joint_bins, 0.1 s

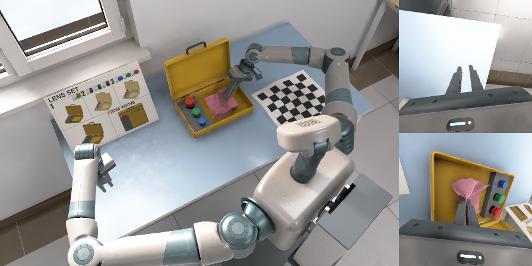R joints 70 60 -79 96 -79 62 -135, 627 -296 51, 13 49 -86, 22 83 51, 4. L joints 87 59 -85 98 89 -92 39, 606 401 128, 0 0 -100, 0 100 0, 22. Torso joints 650. Base. Camera -102 516 1432, 41 -35 -84, -69 -73 -3

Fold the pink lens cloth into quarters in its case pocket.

122 131 131 124 138 123 114 11 128 128 128 128 128 128 128 43 128 128 128 128
